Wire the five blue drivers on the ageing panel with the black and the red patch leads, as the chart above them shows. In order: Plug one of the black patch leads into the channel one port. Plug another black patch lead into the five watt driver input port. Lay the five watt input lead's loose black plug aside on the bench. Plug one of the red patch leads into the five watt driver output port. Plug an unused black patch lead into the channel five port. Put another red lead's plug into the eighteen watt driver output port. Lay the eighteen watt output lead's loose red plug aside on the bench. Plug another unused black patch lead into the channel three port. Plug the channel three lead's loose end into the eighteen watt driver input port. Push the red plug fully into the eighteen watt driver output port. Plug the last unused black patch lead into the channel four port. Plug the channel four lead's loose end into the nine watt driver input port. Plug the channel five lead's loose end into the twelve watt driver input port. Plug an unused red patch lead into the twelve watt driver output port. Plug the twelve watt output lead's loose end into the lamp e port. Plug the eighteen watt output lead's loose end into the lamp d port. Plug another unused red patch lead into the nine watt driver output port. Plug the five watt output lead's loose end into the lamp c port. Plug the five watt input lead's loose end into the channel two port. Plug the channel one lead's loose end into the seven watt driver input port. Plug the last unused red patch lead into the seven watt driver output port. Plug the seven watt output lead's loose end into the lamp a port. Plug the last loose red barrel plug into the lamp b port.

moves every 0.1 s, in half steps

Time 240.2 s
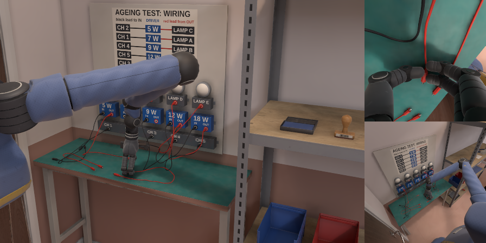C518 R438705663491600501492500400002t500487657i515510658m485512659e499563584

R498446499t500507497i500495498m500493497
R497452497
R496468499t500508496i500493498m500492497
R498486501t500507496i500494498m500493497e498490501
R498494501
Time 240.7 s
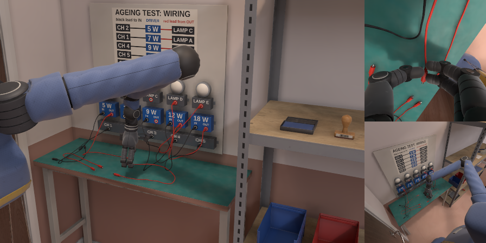C518 R438695663491600501492500400002t500487658i515510660m485512660e500558581

Rt500508496i500494497m500492496
hold
hold
hold
hold
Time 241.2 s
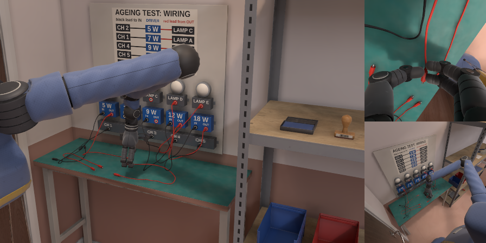C518 R438695663491600501492500400001t500487658i515510660m485511660e499558581

hold
hold
hold
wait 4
R498476499500504500500
R498448499500514500500
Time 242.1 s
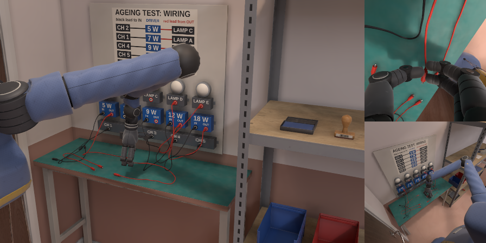C518 R438692663491600501489500401001t500487658i515510660m485511660e500557581

R501412502498538501500
R504390505496562501500t500509495i500493496m500492496e507460465
R517392516496580501500t500510494i500492496m500491495e505464467
R532406532497594503500t500511493i500491495m500490495e502474477
R542426546495598505500m500489495e501486487
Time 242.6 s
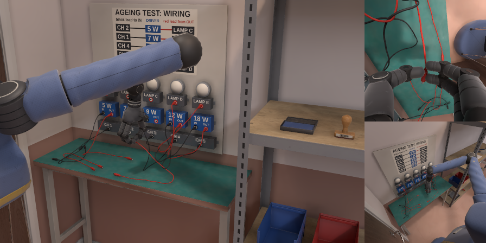C518 R444666668491599506427497432001t500487658i515510659m485511660e501547572

R546440558495596505500i500491495e499496502
R550458575496596507500t500512493e493506521
R546474587496594507500e488516539
R545488591498586507500e485522548
R540494590499572504500e483520549
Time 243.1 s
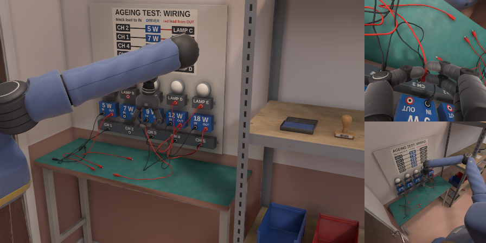C518 R458658691490599510401489512001t500487659i515509659m485511660e499548579

R527496567501546502500e484514540
R516496541502522501500
R507494517502508499500
Rt500511494i500492496m500490495
Rt500508495i500493497m500492496
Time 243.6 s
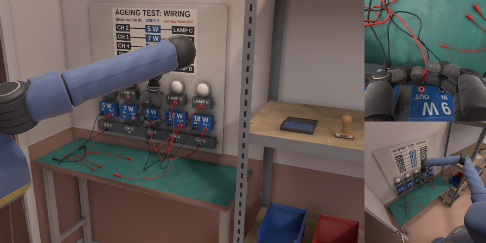C518 R462658699491599511405488529001t500487659i515510660m485511660e496550585

hold
Rt500509495
hold
R498498501
R499498504502498499500
R500498508
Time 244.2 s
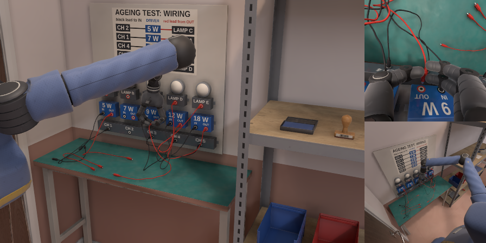C518 R462658699491599512405488528001t500487659i515510660m485511660e496550585

R501498512502498499500
R502498516504498499500
R502498514
R501496510
R503496510
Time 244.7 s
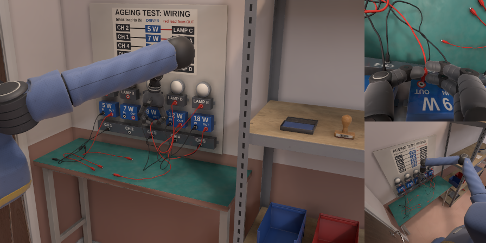C518 R463658703491599513404488526001t500487659i515510660m485511660e495551587

R503496512
R503496512
R504496513t500510494i500492496m500491496
R504496513t500511493i500491495m500490495
R502494514t500512492i500490494m500489494
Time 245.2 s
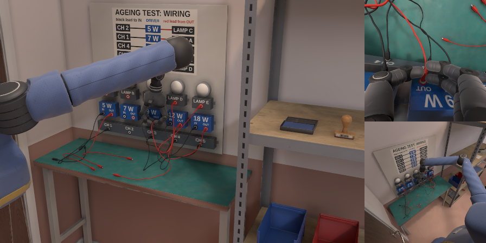C518 R464658705491599513404488527001t500487659i515509660m485511661e494551589

Rt500513492
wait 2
R499496504t500512492i500491495
R497496503t500505495i500497497m500496496
Rt500495498i500507499m500506498
Rt500490501i500513500m500511500
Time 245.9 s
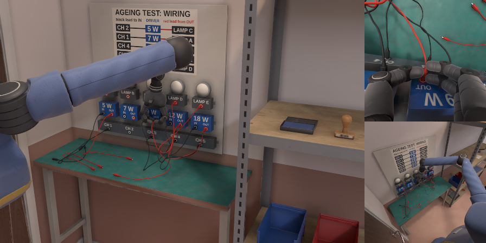C518 R464659706491599513404488527002t500486659i515510660m485511660e494551589

R498494501t500489502i500513501m500512501
R496492495t500493501i500508501m500508501
R492478488t500498499m500503500
R488468479t500500499e502482487
R476474453498506501500
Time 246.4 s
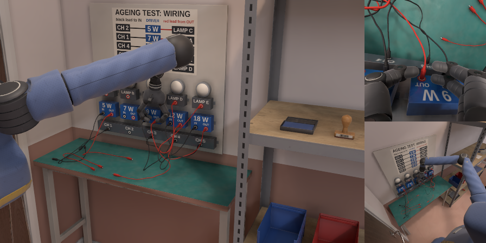C518 R464655704491599514404488526024t500476658i515523660m485523660e495549587

R465486427496516501500
R453500414494538500500
R444514412488562501500e517514472
R437536445487574504500e501522510
R436556481488578501500e488536545
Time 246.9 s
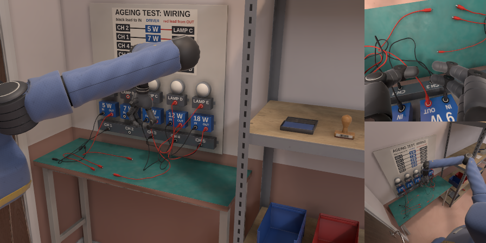C518 R451657684495599510425490565024t500476658i515523660m485523660e499551579

R436570508487580499500e476544569
R435578521489580499500e465548583
R437578528491580498500e463552581
R442574531495582495500e457556583
R450568535494586493500e452544580
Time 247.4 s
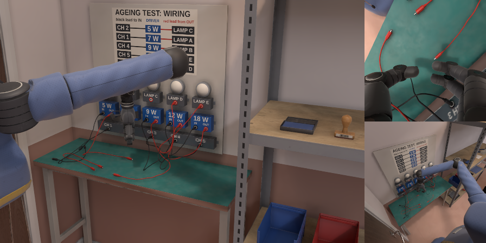C518 R434679690502600501493499600024t500476658i515523660m485523660e489563601

R469546538496588493500e446498572
R490520536498584492500e446466559
R498502523500562492500e459462539
R503498510500540494500e473470522
R501496504501520498500e488486510
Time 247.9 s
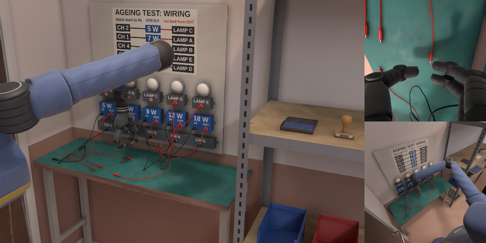C518 R431686698507600495556500583024t500476658i515523660m485523660e477557615

hold
R498498499
hold
R496498499
R494510502500498500500t500503499i500498499m500498499
